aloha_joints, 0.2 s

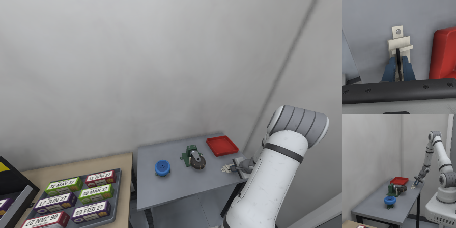R joints 46 37 124 88 25 129, 467 -291 27, 50 8 -86, 85 17 50, 13. Torso joints 539. Camera 13 146 744, 86 -3 -52, -4 -100 0
[0.806, 0.645, 2.161, 1.532, 0.428, 2.253, 0.12, 0.539]

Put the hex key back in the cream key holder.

[0.811, 0.626, 2.170, 1.509, 0.430, 2.273, 0.18, 0.539]
